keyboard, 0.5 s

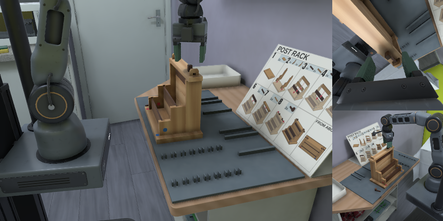R 69 191 803, 0 100 0, 95 0 -30, 66. Base. Camera 457, -1 42 91, 100 2 0

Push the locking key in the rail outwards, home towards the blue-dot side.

> d2 s13 e39
